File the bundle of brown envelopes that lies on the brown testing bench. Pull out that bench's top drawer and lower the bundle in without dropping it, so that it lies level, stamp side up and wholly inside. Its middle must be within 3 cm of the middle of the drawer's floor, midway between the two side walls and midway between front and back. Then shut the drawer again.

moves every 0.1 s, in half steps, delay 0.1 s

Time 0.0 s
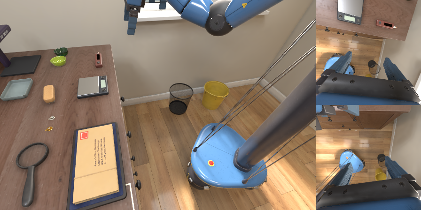C547 R501552447494600497454500589094e579522444 L472565417478597512476482595094e550540374

hold
R500504500 L500504500
R500518500e500518500 L500518500e500518500
R502536500e500538500 L502536500e500538500
R500544500e500546500 L502544500e502546500
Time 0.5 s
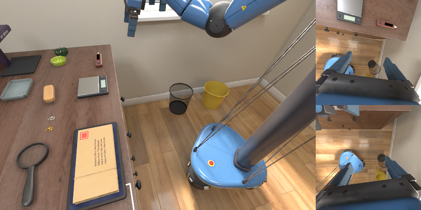C547 R502557447494600497454500589094e579527444 L473570417478597512475482595094e550545374

R498542500e500542500 L500542500e500542500
R500534500e500538500 L500536500e498538500
R502520500e500526500 L500522500e498526500
hold
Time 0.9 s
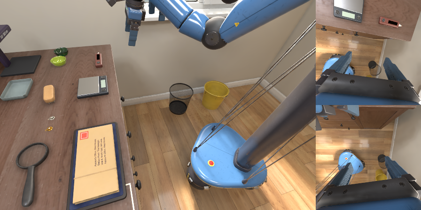C547 R501565447494600497454500589094e579535444 L472578417478597512475482595094e550553374

hold
hold
hold
hold
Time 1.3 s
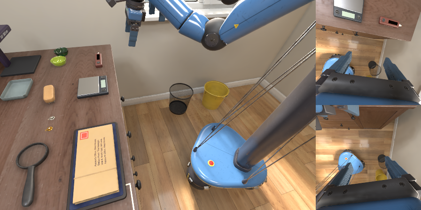C547 R501564447494600497454500589094e579535444 L472578417478597512476482595094e550553374

L502510490498500502468
L504524478498498506500
L506540466498498510500
L506552456496498512500
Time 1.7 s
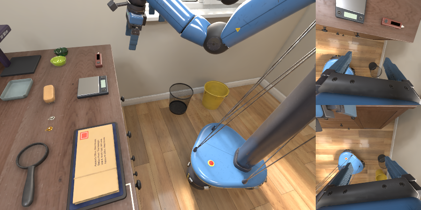C547 R501565447494600497454500589094e579535444 L473583413474596511475483595090e554557371

L508566442494498516500
L510578432492496518500
L512584430492496520500
L512586430492496520500
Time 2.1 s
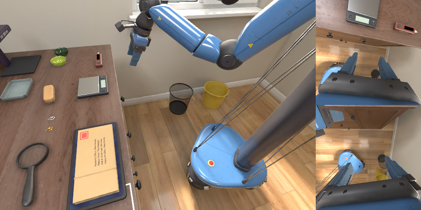C547 R501565447494600497454500589094e579535444 L475600399461592505475484596062e567567362

L512586428492496520500
L512584428492496520500
L512584426492496520500
L512584426492496520500
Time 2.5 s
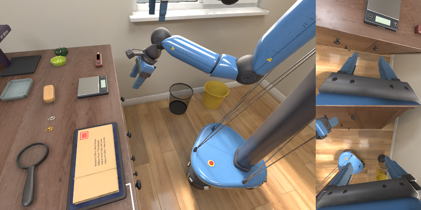C547 R501565447494600497454500589094e579535444 L478619382448585498475486596062e582573353

L512586428492496520500
L512584428492496522500
L512584428492496522500
L512584428492496520500
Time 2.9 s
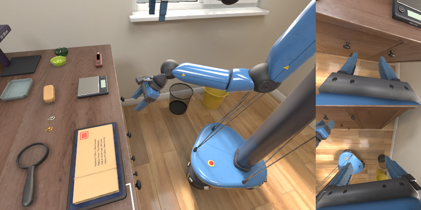C547 R501565447494600497454500589094e579535444 L480638366435576491474488596062e593576348

L512578432494496518500
L510572438494496516500
L510562448496498510500
L508550460498498506500
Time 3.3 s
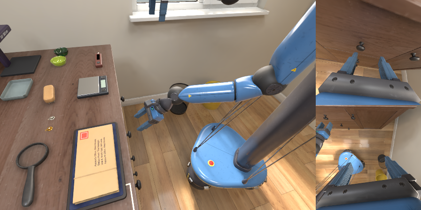C547 R501565447494600497454500589094e579535444 L483654352428568487473489596062e594576346

L506534472
L504520484
L502508492500500500500
hold
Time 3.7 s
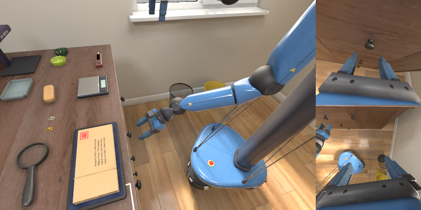C547 R501565447494600497454500589094e579535444 L484660348427567487473489596062e592576346

hold
L500500500
L498500498
L490502496
L480506494
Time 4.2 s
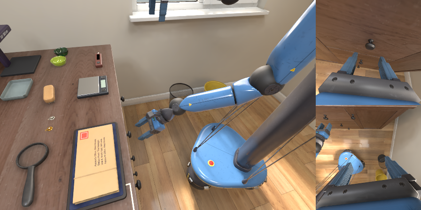C547 R501565447494600497454500589094e579535444 L483660348427567487473489596062e592576346

L468510492
L460512492
L460512490
L464512492
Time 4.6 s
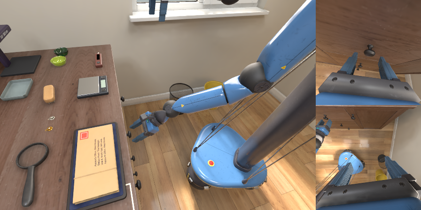C547 R501565447494600497454500589094e579535444 L476662346427567487473489596062e583574347

L472508494
L484504496
L494502498
hold
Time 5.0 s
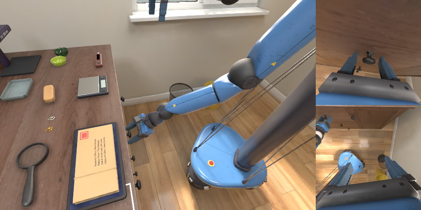C547 R501565447494600497454500589094e579535444 L470664345427567487473489596062e573571347

hold
hold
L500500500500500500460
L500500500500500500460
L500498500500500500460
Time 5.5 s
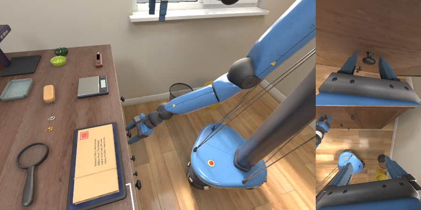C547 R501565447494600497454500589094e579535444 L470664345427567487473489596062e572571347

hold
L502500500500500500460
L500500500500500500460
hold
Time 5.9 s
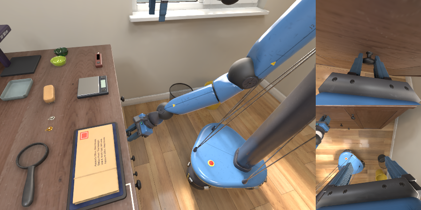C547 R501565447494600497454500589094e579535444 L470664345427567487473489596034e572571347

hold
L508500502
L520500504
L538500510
